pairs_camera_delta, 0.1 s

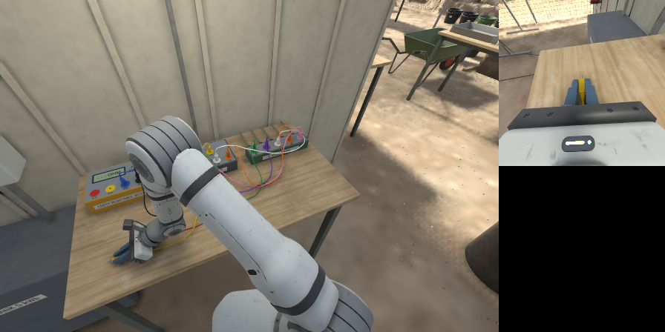R -417 291 714, -82 55 16, -33 -68 65, 12. Base. Camera 732, 0 -69 -72

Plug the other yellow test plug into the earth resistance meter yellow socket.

position x=+0 y=-5 z=-5 rotation rx=+0.2 ry=+0.3 rz=-0.1 grip=-12 | base forward=+0 left=+0 turn_left=+0.0
